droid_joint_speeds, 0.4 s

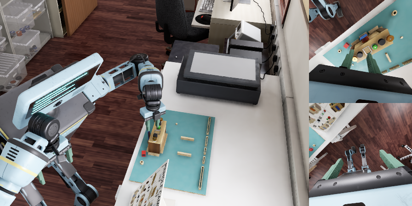R joints 140 31 -59 119 -55 115 -80, 340 -133 333, 0 0 -100, 0 -100 0, 110. L joints 86 89 -39 133 -82 100 23, 350 393 147, 0 0 -100, 37 93 0, 39. Torso joints 301. Base. Camera 1047 -508 1257, -46 61 -65, 79 62 1

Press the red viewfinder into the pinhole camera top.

[0.00, 0.00, 0.00, 0.00, 0.00, 0.00, 0.00, 0.00, 0.24, -0.39, -0.11, 0.11, -0.01, 0.24, 1.86, 0.65, 0.000, 0.000, 0.000, 0.000]
